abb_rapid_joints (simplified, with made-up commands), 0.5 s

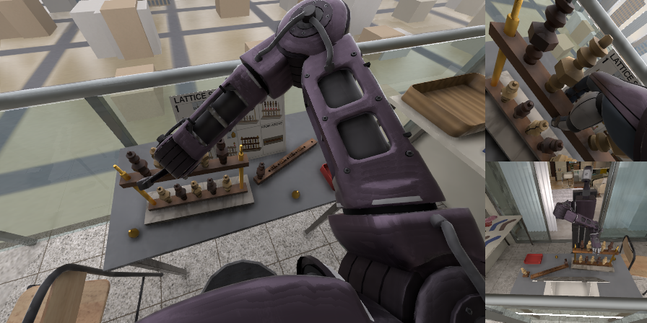R joints 110 9 -119 121 54 -67 112, 423 75 205, 1 0 -100, 97 24 1, 32, tips 14 21 106, 18 63 107, 3 69 105, -12 54 105, -24 62 92. Torso joints 713. Base. Head -15 54. Camera 122 -20 624, 56 -15 -81, -25 -97 0
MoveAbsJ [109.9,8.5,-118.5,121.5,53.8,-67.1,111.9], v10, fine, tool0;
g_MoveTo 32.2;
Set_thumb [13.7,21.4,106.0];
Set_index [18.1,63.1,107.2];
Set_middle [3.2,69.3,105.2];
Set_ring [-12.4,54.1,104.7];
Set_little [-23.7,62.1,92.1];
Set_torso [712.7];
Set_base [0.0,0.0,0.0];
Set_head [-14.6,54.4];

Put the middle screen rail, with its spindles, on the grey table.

MoveAbsJ [112.1,9.3,-116.8,121.9,56.9,-67.3,110.1], v40, fine, tool0;
g_MoveTo 17.3;
Set_thumb [14.8,51.8,94.6];
Set_index [17.5,47.0,103.8];
Set_middle [3.2,69.1,105.2];
Set_ring [-10.5,43.1,100.6];
Set_little [-22.9,61.6,91.3];
Set_base [-0.1,0.0,0.0];
